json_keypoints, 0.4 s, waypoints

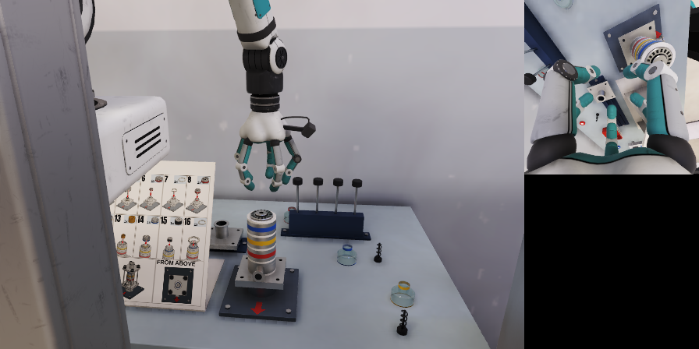R 467 -203 226, 0 0 -100, -21 98 0, 66, tips 0 -41 147, 39 -12 146, 24 33 147, -24 33 147, -39 -13 146. Base. Camera -326 -287 520, 94 11 -34, 11 -99 -1
{"arm": {"points": [467.3, -203.0, 345.8, 475.8, -245.1, 225.8, 457.8, -161.3, 225.8], "thumb": [0.0, -40.8, 146.6], "index": [38.9, -12.4, 146.3], "middle": [23.9, 33.3, 146.9], "ring": [-23.8, 33.2, 146.8], "little": [-38.6, -12.5, 146.2]}, "base": [0.0, 0.0, 0.000]}

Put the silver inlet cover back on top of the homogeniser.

{"arm": {"points": [539.4, -149.5, 305.9, 548.3, -191.3, 186.0, 530.4, -107.9, 185.9], "thumb": [0.0, -40.7, 146.6], "index": [39.1, -12.4, 146.2], "middle": [23.7, 33.3, 146.9], "ring": [-23.4, 33.5, 146.7], "little": [-38.8, -12.6, 146.1]}}
